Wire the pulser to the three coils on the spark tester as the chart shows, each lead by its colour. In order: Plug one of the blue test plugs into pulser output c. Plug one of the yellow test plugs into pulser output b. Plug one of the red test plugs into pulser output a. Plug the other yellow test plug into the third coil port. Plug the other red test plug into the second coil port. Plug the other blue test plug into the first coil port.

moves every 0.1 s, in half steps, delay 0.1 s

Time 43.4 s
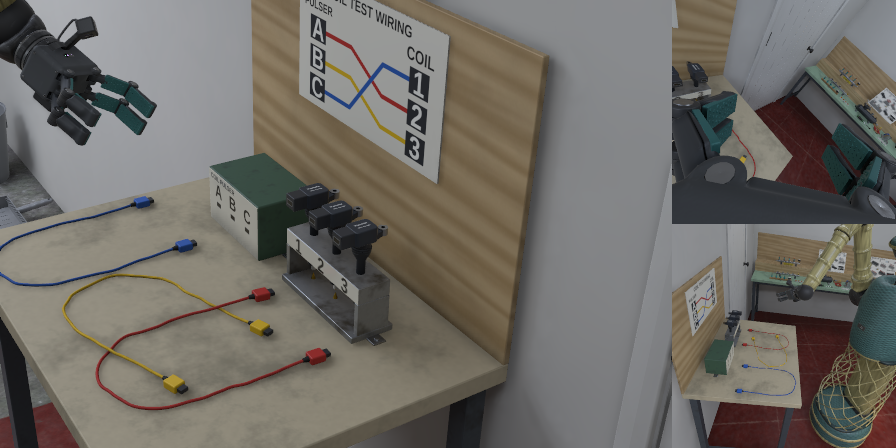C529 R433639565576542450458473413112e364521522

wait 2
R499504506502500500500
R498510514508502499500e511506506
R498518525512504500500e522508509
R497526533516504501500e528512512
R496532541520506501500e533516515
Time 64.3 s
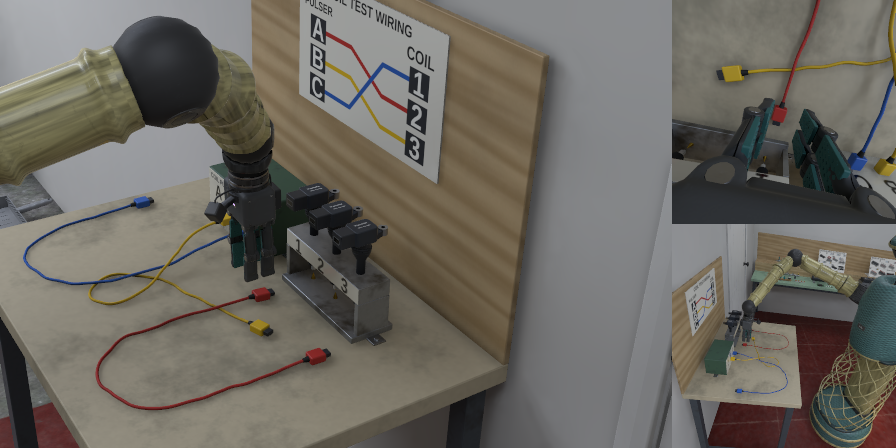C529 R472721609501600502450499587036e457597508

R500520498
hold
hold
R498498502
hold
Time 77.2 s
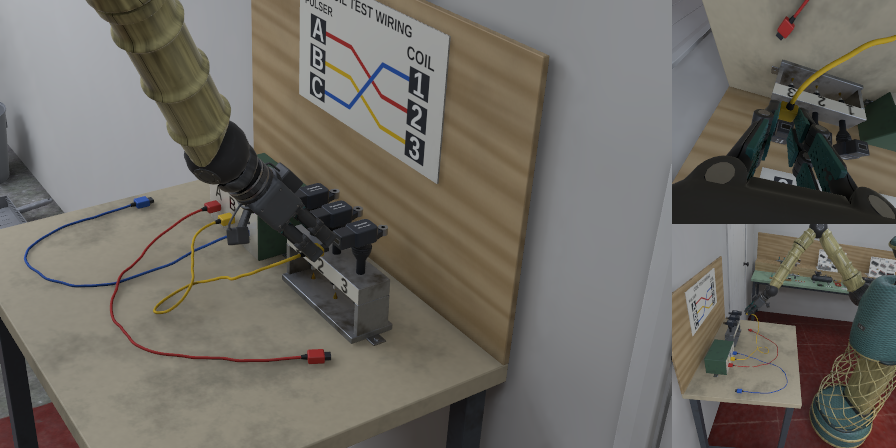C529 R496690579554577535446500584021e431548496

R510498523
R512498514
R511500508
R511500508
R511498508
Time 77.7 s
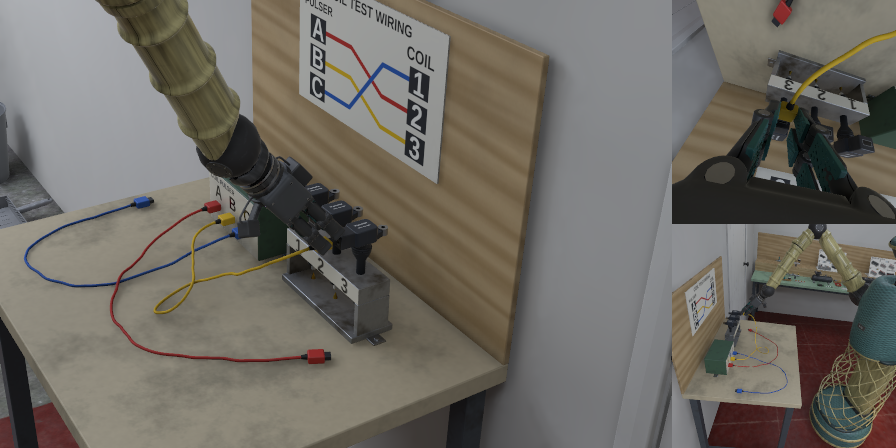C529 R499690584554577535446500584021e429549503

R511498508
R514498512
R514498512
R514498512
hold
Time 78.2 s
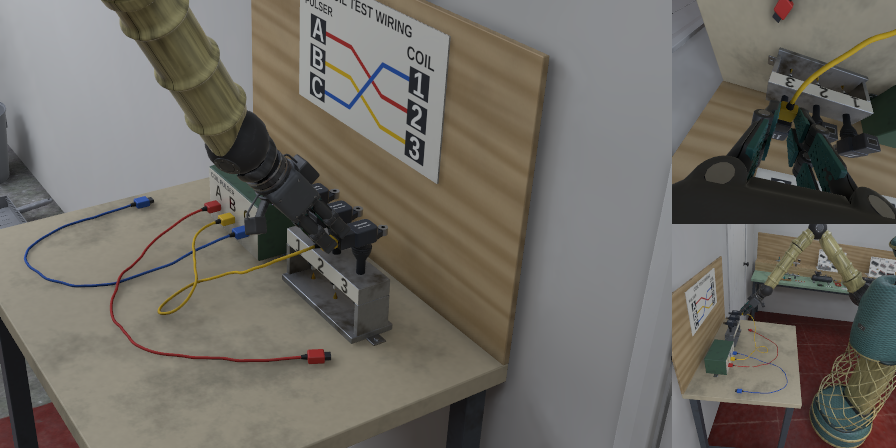C529 R501690585553578534446500584021e427549507

R507498507502498498500
R503498504
R496498501
hold
R496498501
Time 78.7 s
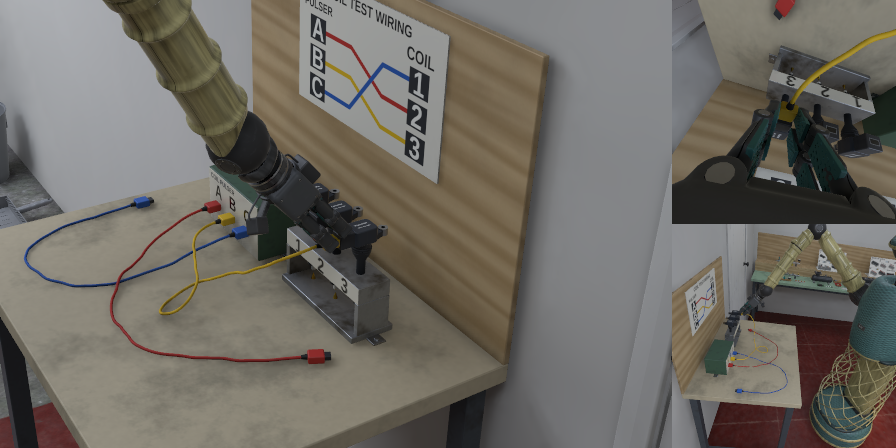C529 R502690585554577534446501584021e428549506

hold
hold
R496498501500500500515
hold
hold
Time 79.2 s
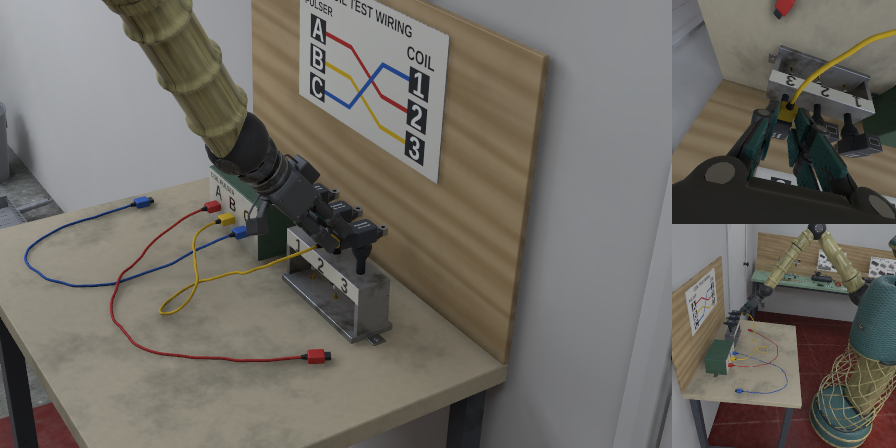C529 R502690585554577534446500584029e428549505

hold
R493490495
R480474487e476472492
R463466469500506500500e469462481
R449474445500516500500e474462466
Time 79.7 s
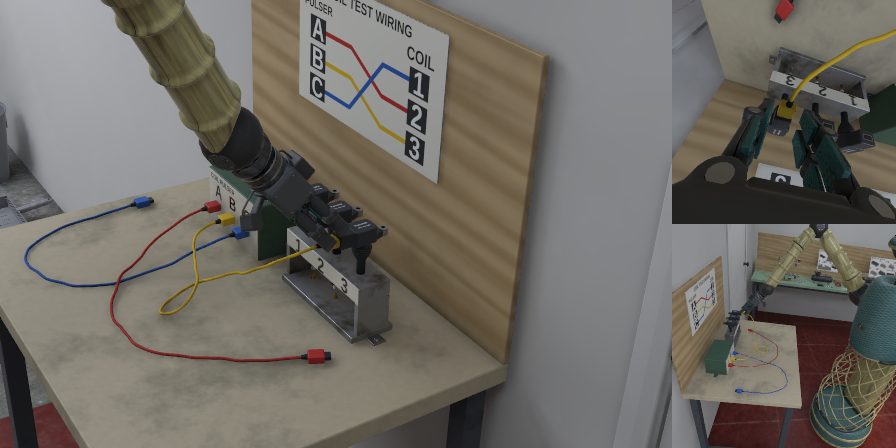C529 R499687583554577534446500584036e426546504

R455506430500524500500e498484460
R468548428500528500500e528516471
R487586443500532500500e549548502
R504604471500534500500e555570538
R513606492498532500500e550580561
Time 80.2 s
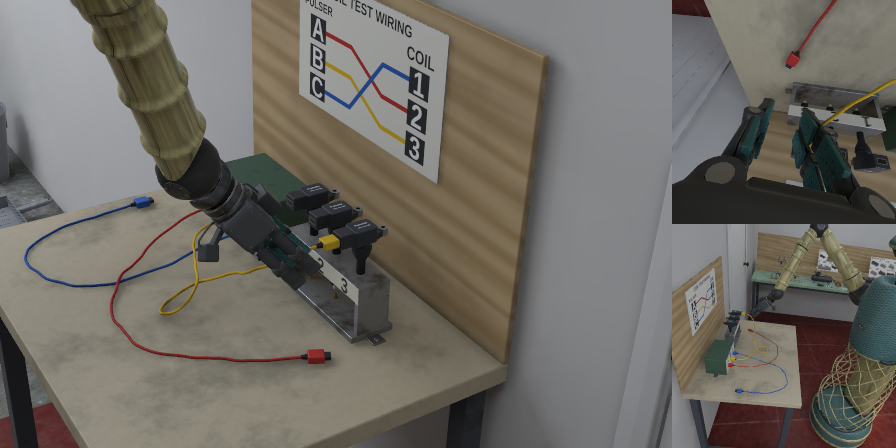C529 R490697567561577521468499595036e430547497

R517596505500528500500e541578566
R518582509500522500500e531570558
R516566510500516500500e525560545
R511548508e517544530
R507532507500502498500e513530516
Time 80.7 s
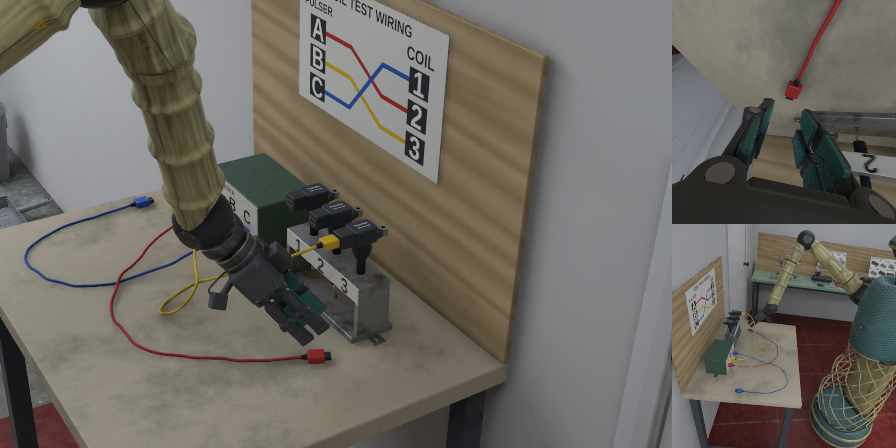C529 R495720568564577507490500599036e440566512

R502518502e507518509
hold
hold
hold
R498510500
R498524502
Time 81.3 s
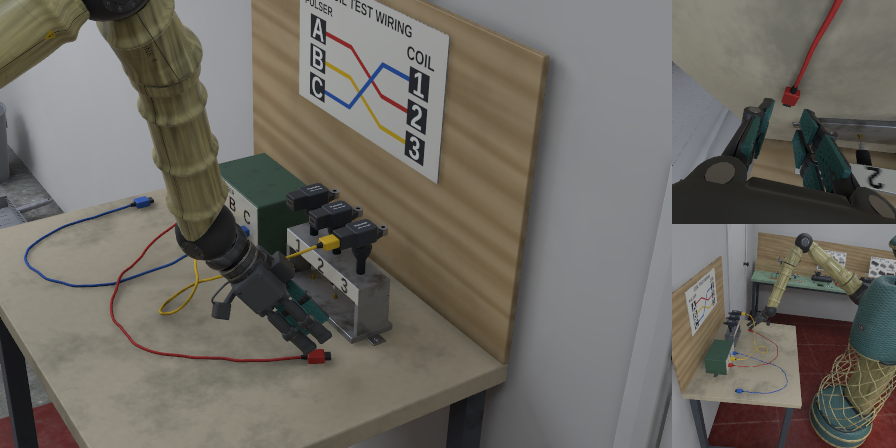C529 R496723569564576506490500599036e442571515

R505530503500498500500
R509526503
R506520501
R504512501
hold
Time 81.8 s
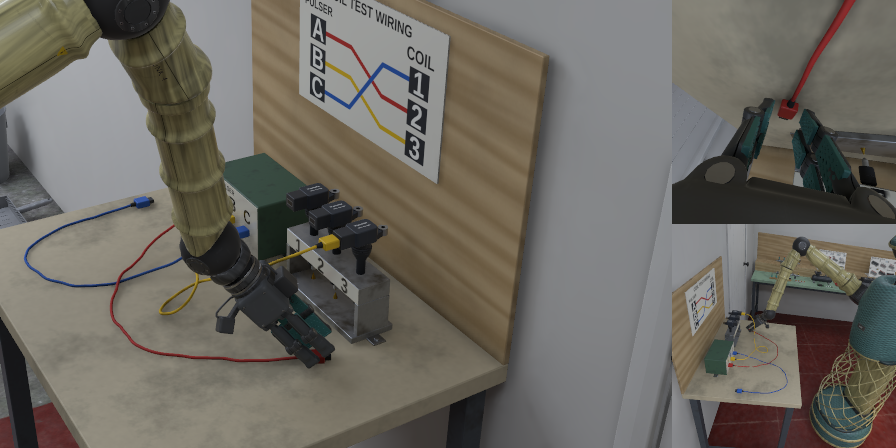C529 R497730569564576507489500599036e444577516

hold
hold
R498500500500500500464
hold
hold
hold
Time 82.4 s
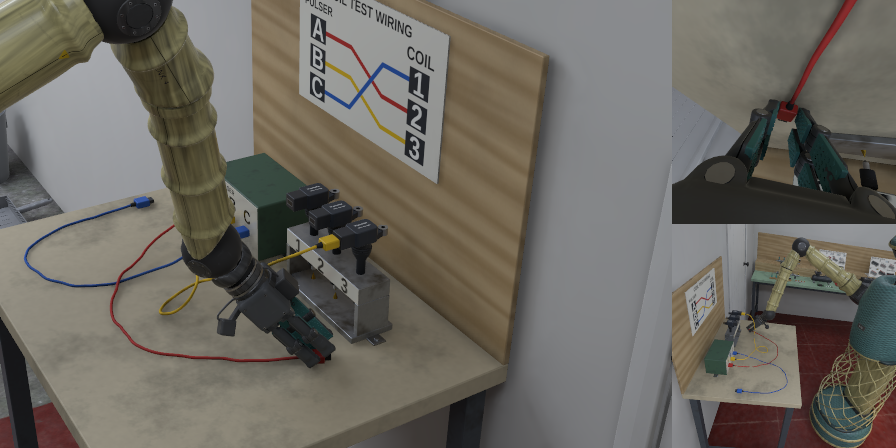C529 R497731569564576507489500599021e445577516

hold
hold
R495486497
R491464493
R484438490500496500500
R478416487500490500500e471426458
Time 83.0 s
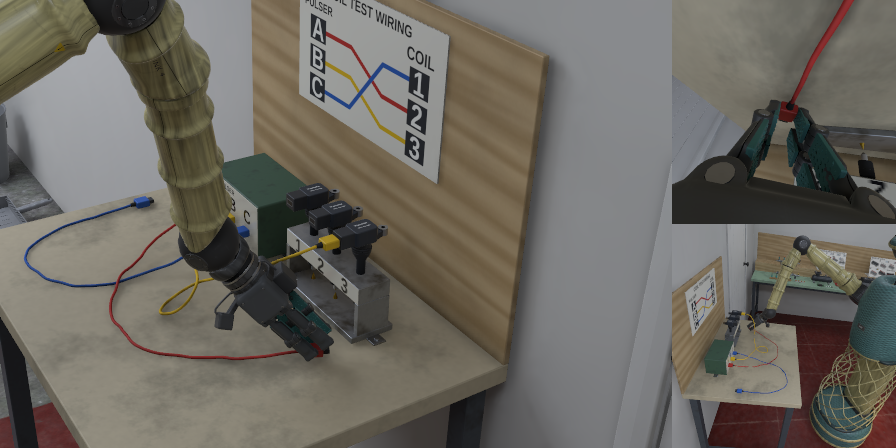C529 R496726568564576508488500599021e444574514

R472400488500482500500e461414447
R467392493500478500500e453410443
R457394507500476498500e448414450
R445402525500474498500e442422465
R438418546500472500500e441436487
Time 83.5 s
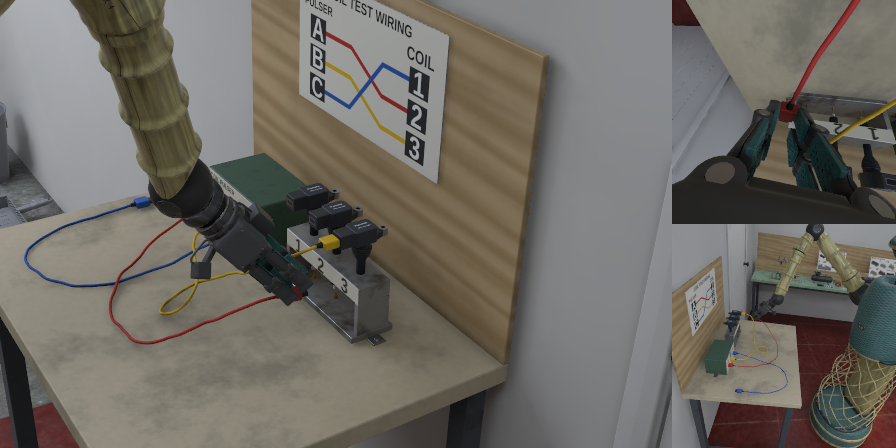C529 R487699568562576520469500595021e433552500

R436438569500472500500
R458462581500476500500
R499488585500480500500
R532506574500484500500e501518546
R545514554500490500500
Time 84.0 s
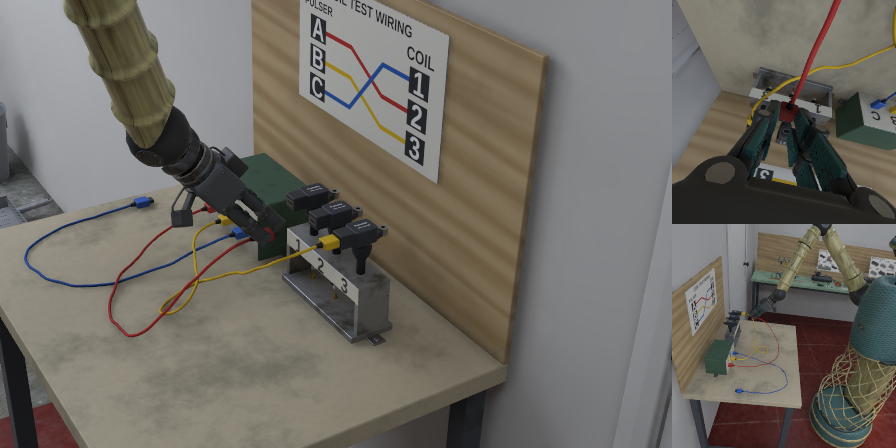C529 R478688587556576533449500586021e423543504

R539512532
R529508518
R518504509
hold
hold
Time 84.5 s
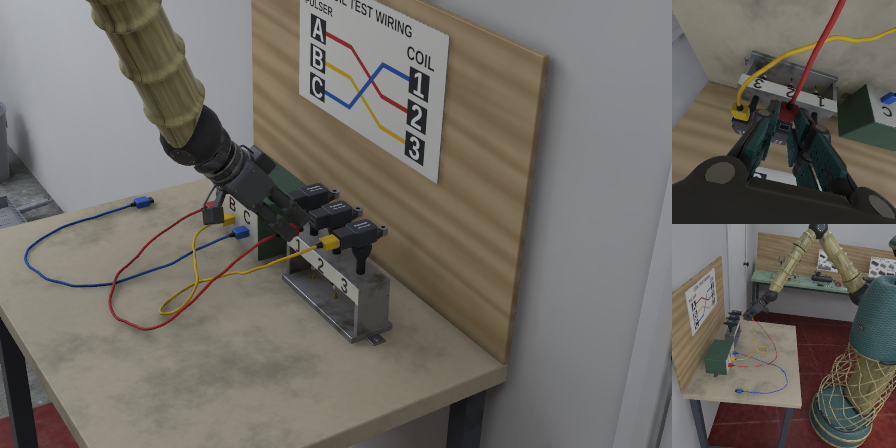C529 R486691594555576535447500585021e424547511

hold
R504498510
R509496517
R509498519
R509496517500500502500e486500525
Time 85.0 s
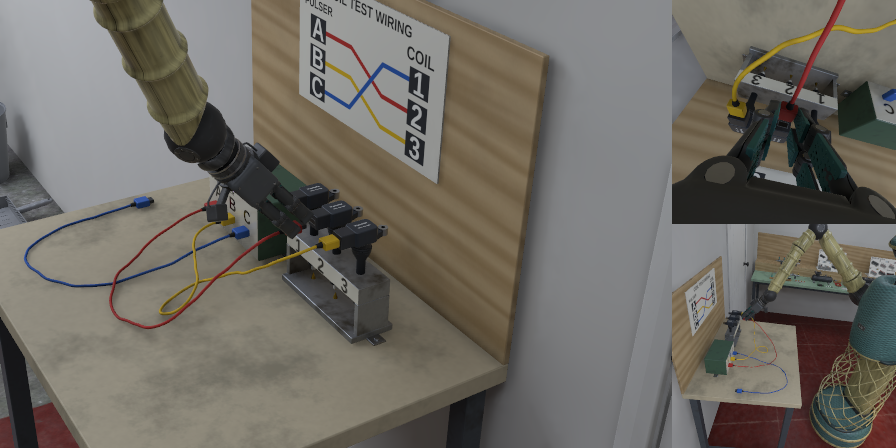C529 R487690596555576535447500585021e424548513

R512496512
R511498508
R511500506
R513500508
R514498510500498498500
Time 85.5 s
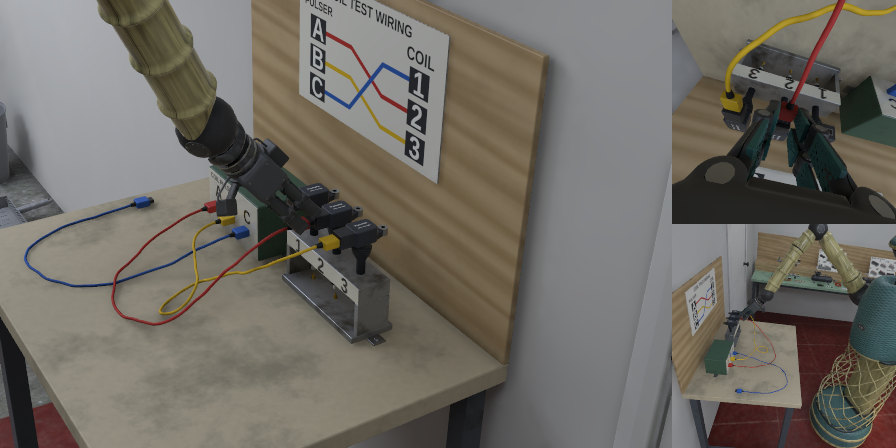C529 R491690599554577534447499585021e421548517

R514498512
R514498512
R516498512
hold
hold
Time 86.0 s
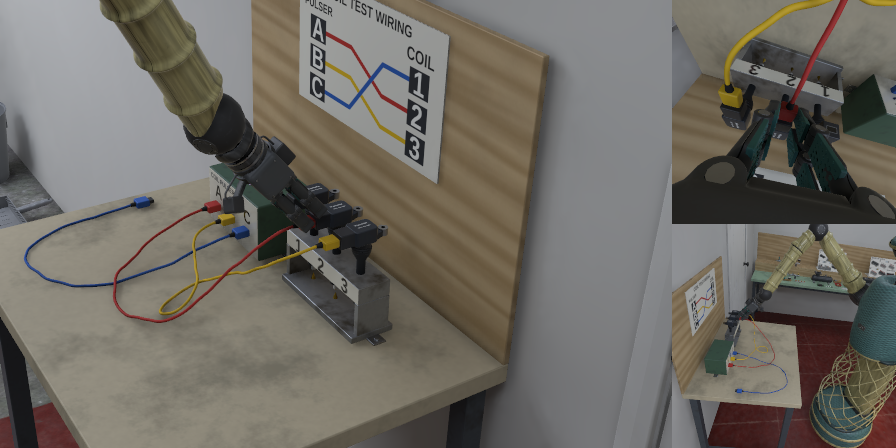C529 R492690600553577534446500584021e420549521

R503498506
R498498502
R496498501
hold
hold
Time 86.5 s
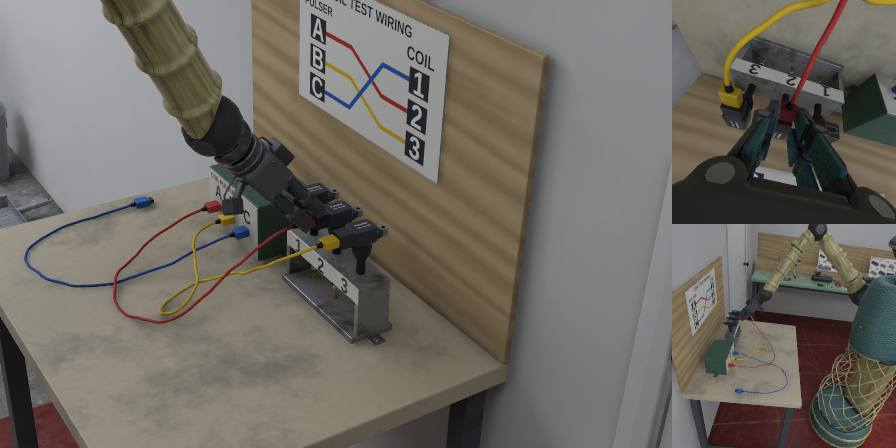C529 R492690600555576535446500584021e421549519

R498498502500500500515
hold
hold
hold
R491490495
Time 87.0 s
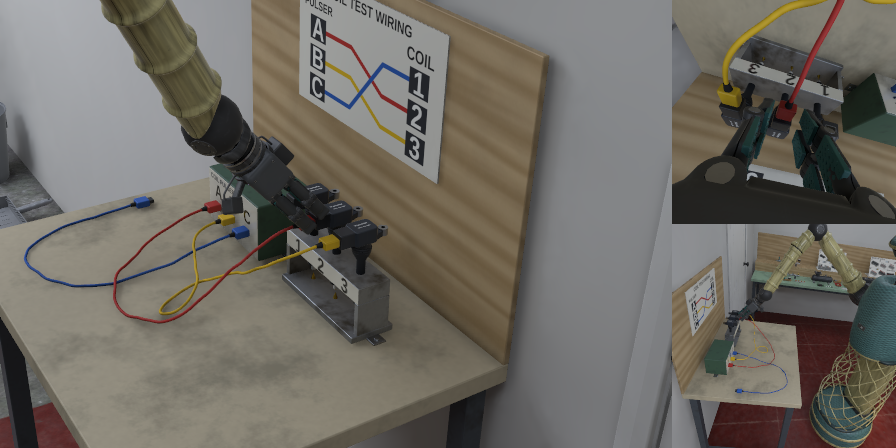C529 R492690600555576535446500584036e421549519

R478472487e476472490
R456468501e460468504
R430480533e450476532
R417500564e445492561
R414514584500502500500e442504580
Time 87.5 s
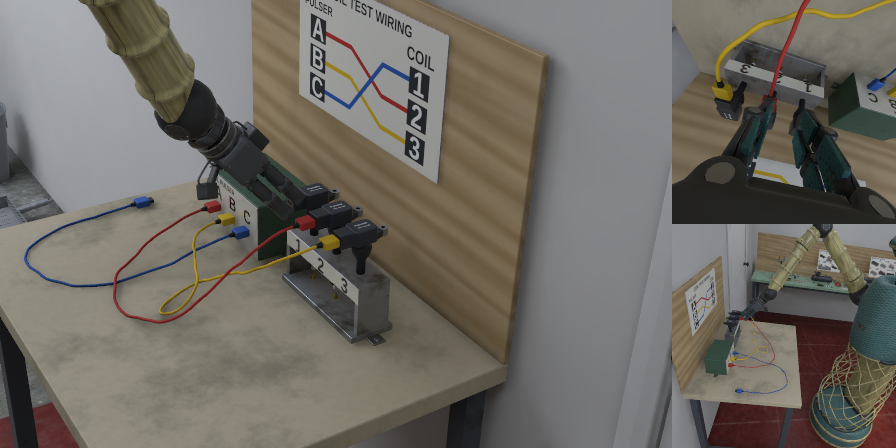C529 R481685603554576535446500584036e414544520

R413522593
R415526592
R417528592e437528587
R420528596500500500500e431530588
R418530598e438536581
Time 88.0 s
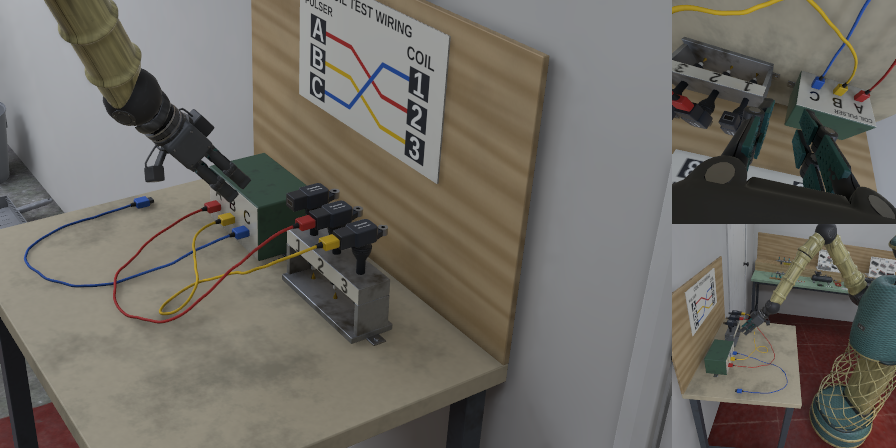C529 R458691628555576534447500585036e398548543

R420530596e448540571
R422534593e456544566
R424532595500502502500e461548561
R422534595e465552558
R420536596e468556556
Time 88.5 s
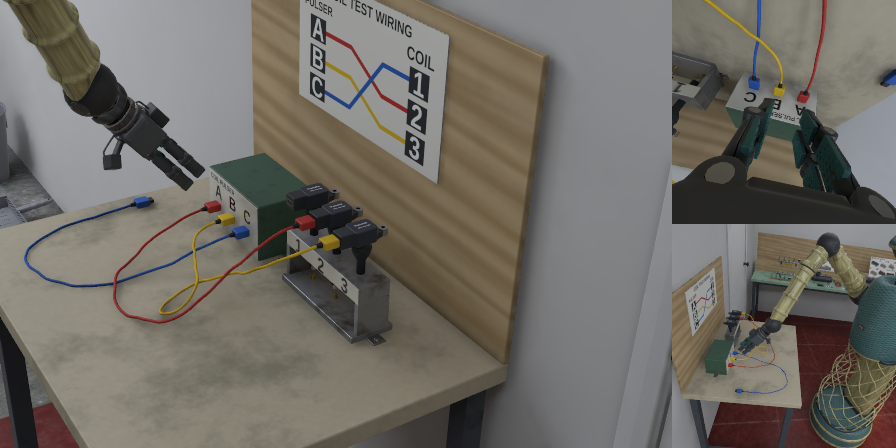C529 R436700655555577533449500586036e384560563

R422538593e474562555
R423542591e503572544
R428546586e508578541
R439546578e496576541
R451546562e507574533
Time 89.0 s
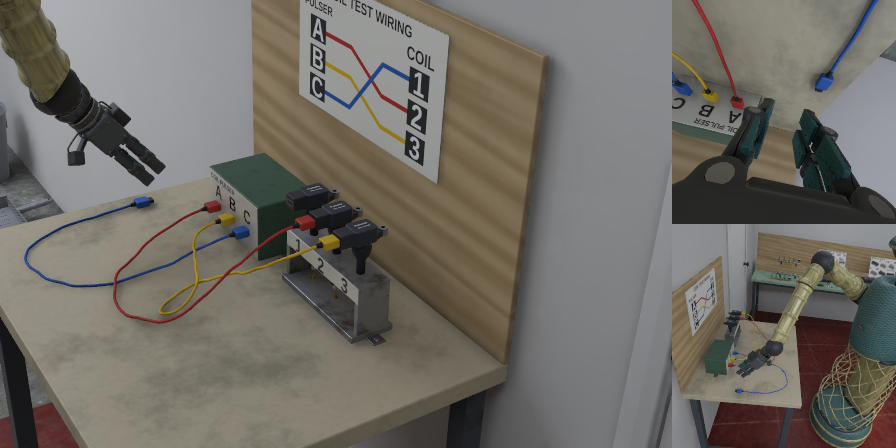C529 R416712680555577533449500586036e381578576

R466548540e512564524
R485544521e503548520
R495532507
R498518500
R500506500500500500500
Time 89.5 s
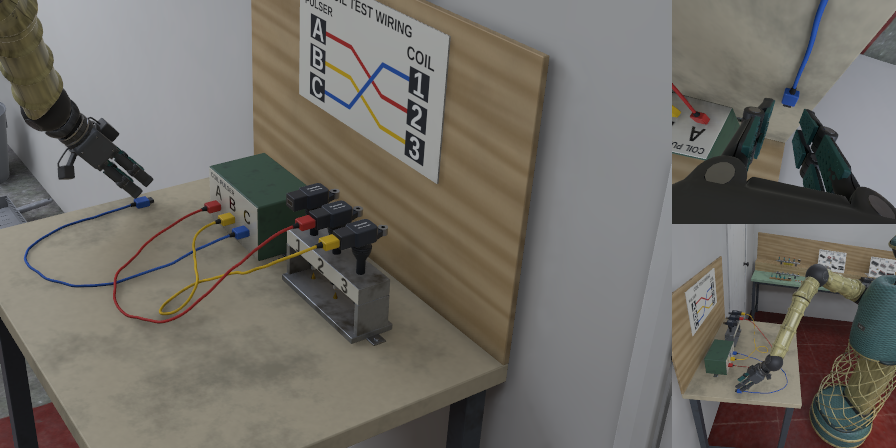C529 R410723688555576533449500586036e381593583

hold
hold
hold
hold
hold
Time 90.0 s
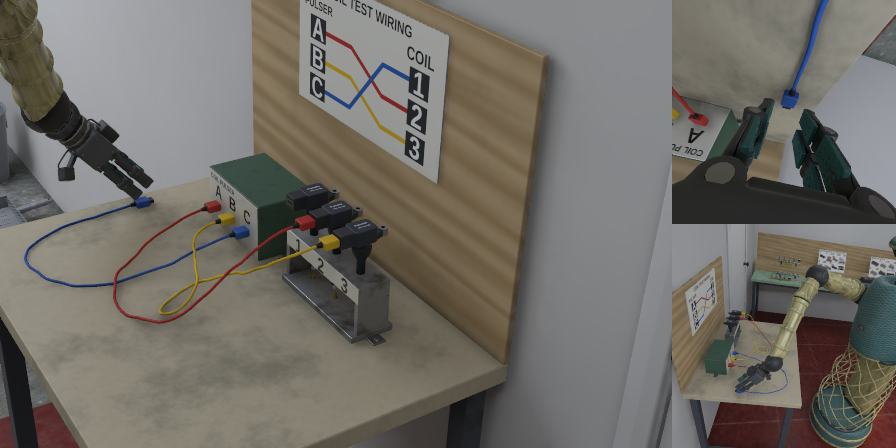C529 R410723688555577533449500586036e381594583

R502500498
hold
hold
hold
R503510504500496500500
R505520505500494500500
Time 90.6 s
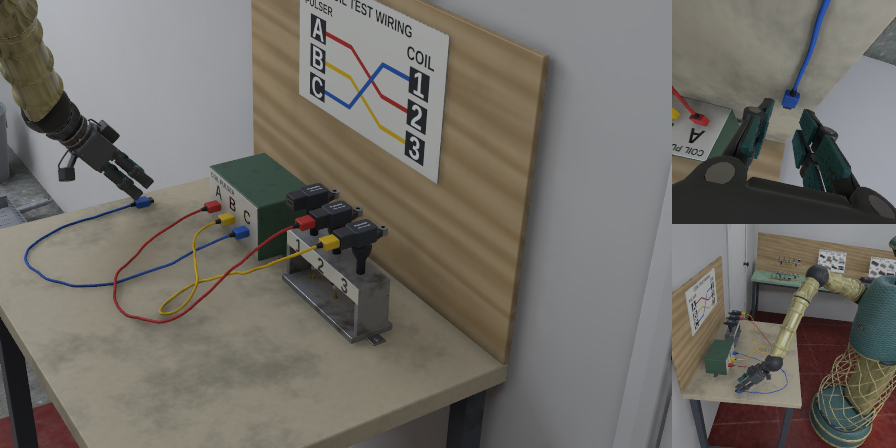C529 R410724687555577533449500586036e381594583

R507526507500494500500
R509524507
R507520505
R503514504
hold
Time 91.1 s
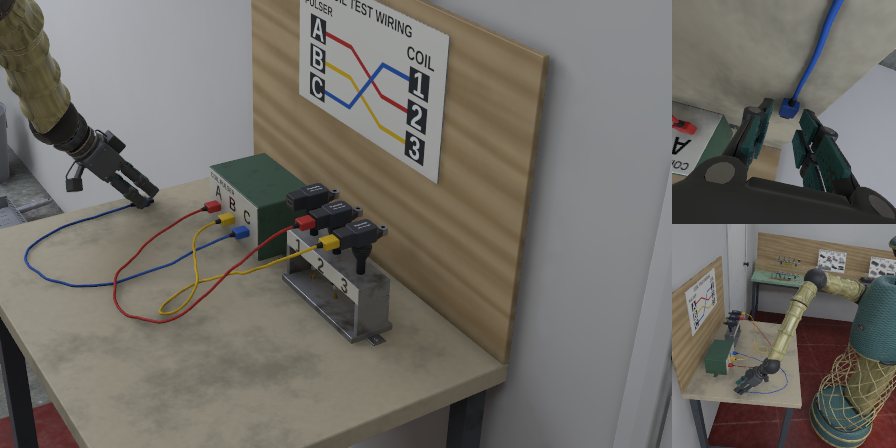C529 R412730689554577535446500584036e382599585

hold
hold
R500500500500500500464
R500500500
hold
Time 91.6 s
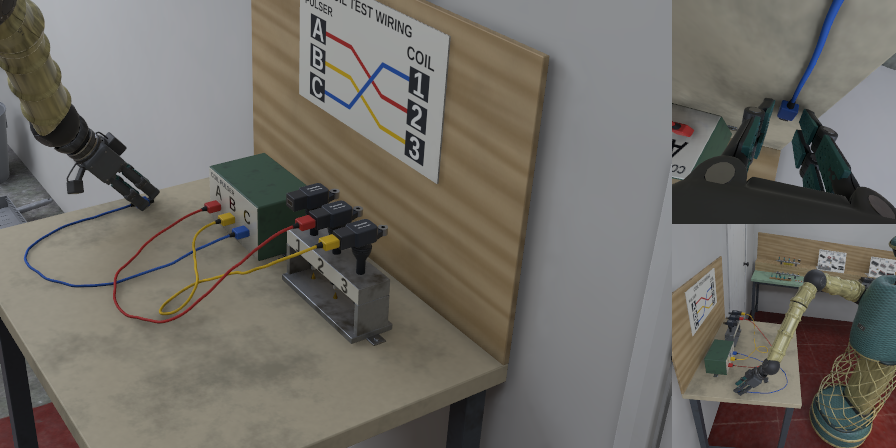C529 R412731689554577535445500584030e382600585

hold
hold
hold
R500486500
R500464498e508474489
R511446480e515452477
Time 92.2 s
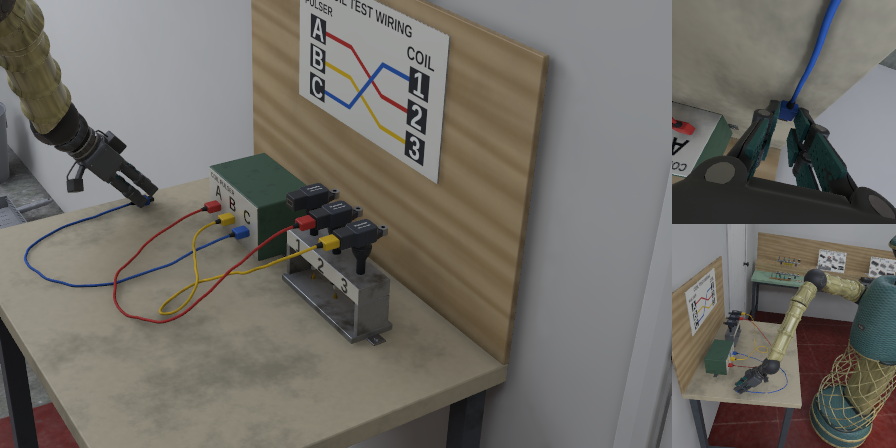C529 R412729689554576535445500584021e382599585

R531442451e521430464
R549446425500500500500e527420455
R561452411e532420448
R566460403e534426446
R567464398500502500500e536432444
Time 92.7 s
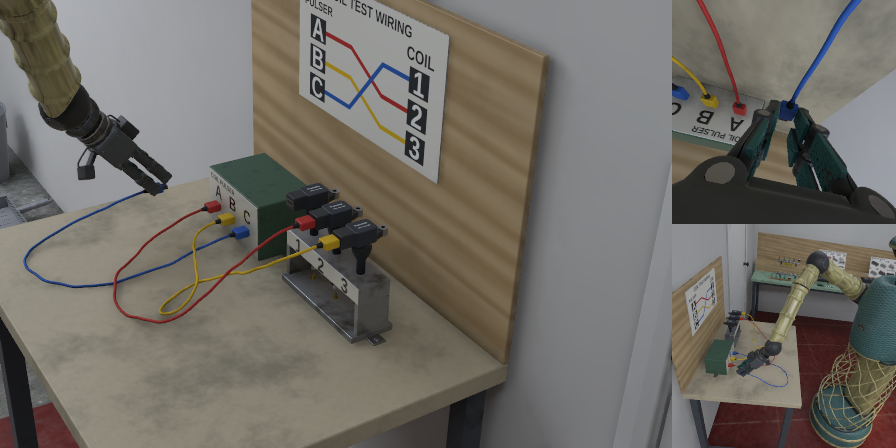C529 R423714672554576536445499584021e388581575

R567466398e537438441
R567470398498502498500e541444439
R567472398
R569472398
R569470398
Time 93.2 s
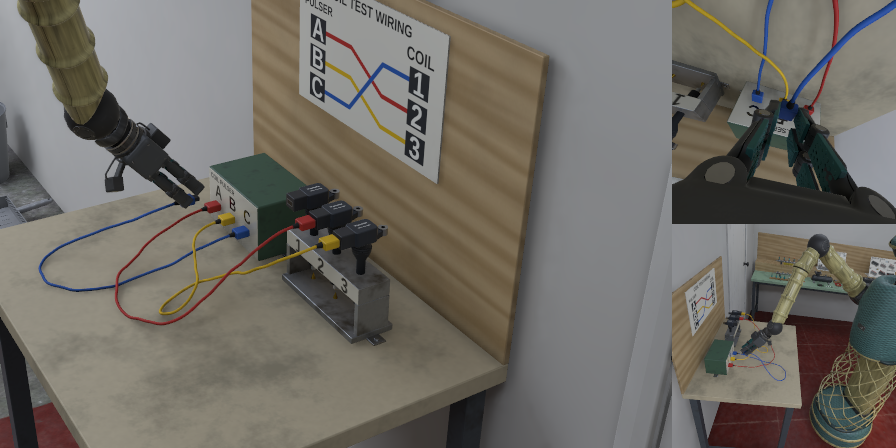C529 R441705645555576536446500584021e398564558

R569470398500502500500
R572470402
R572470404
R571470412
R569470422e529474429
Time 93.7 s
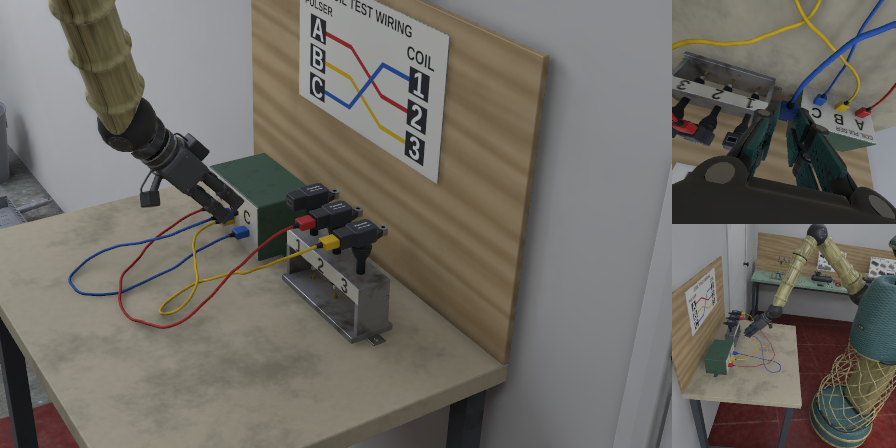C529 R460697618555576536446500584021e413553535

R564472443
R556474471
R543480491
R529484506
R515490508
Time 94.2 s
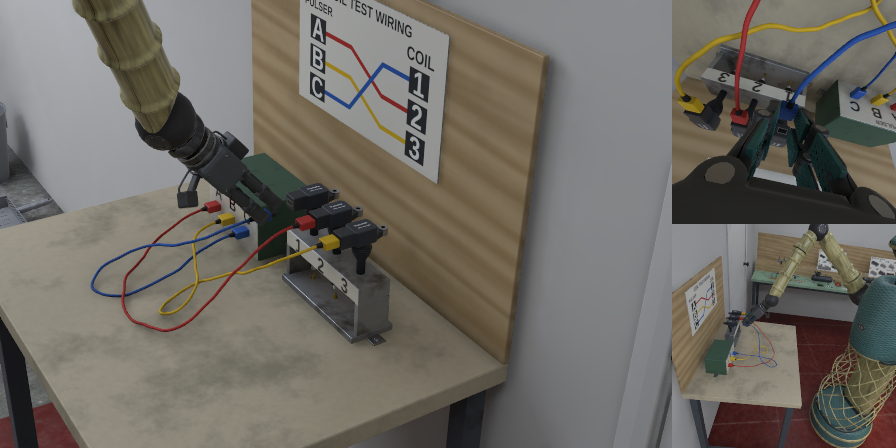C529 R476691607555576535446500584021e419548522

hold
hold
R498500500
hold
hold
hold
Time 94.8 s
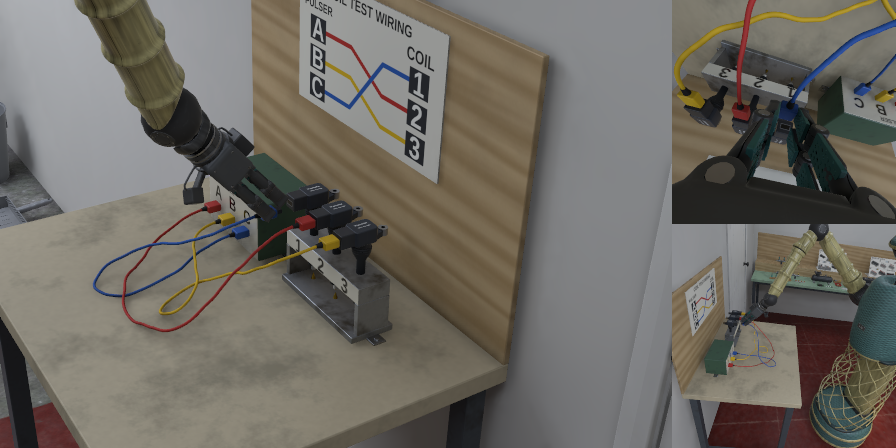C529 R477690608555576535446500584021e418548523

R498500500
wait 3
R504498510
R507496517
R509496519500498500500
R509496517e488502516
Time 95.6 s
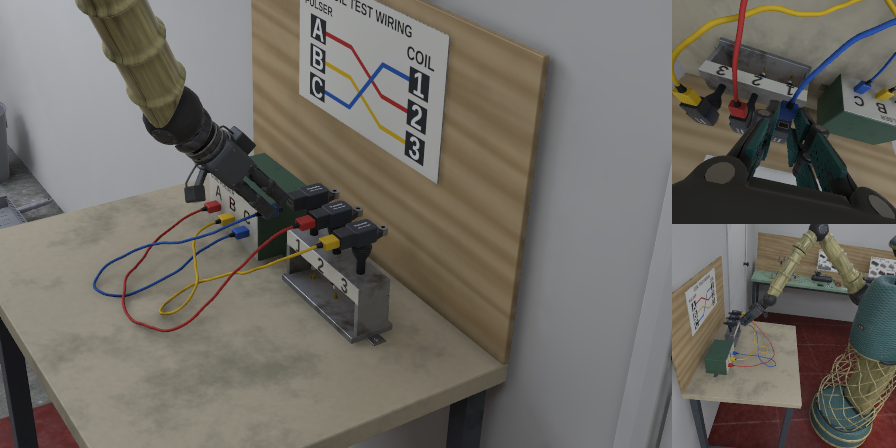C529 R478690610555576535446500584021e417549525

R510496511e488502516
R509498509e494502511
R511498508e498504510
R513500508e498504510
R513500508e499506508
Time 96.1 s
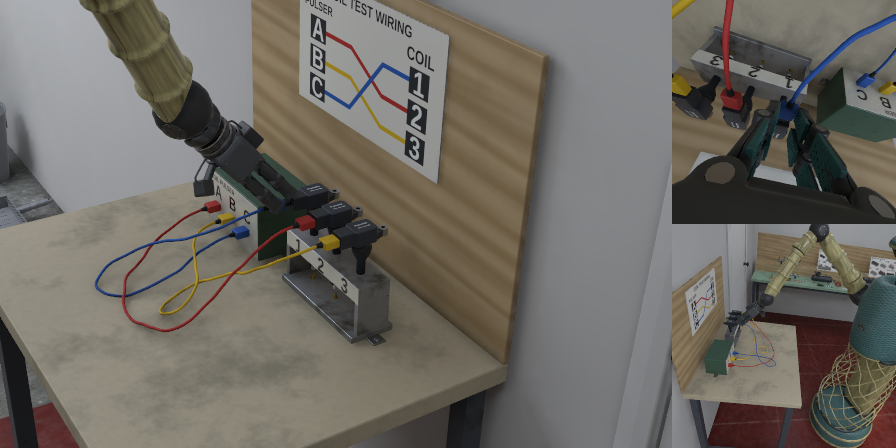C529 R481689613555576536446500584021e415549528

R514498512e499506508
R514498512e501506506
R514498512
hold
hold
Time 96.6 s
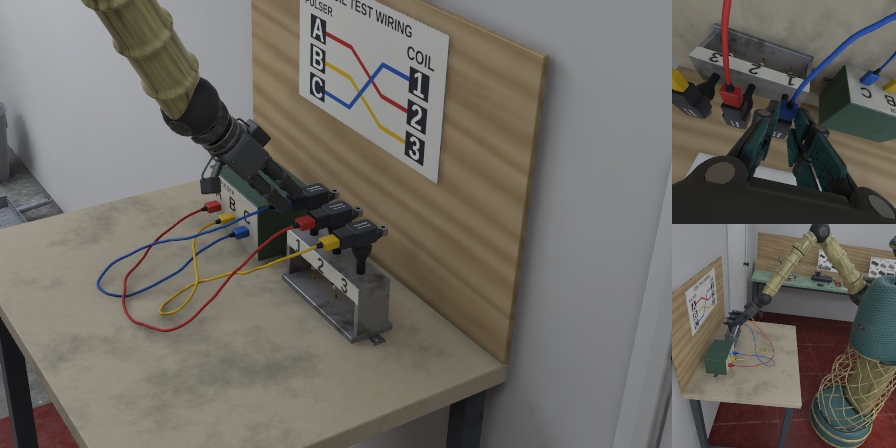C529 R483690614554577535446500584021e413550532

R503498504
R496498501
hold
R496498501
R496498501
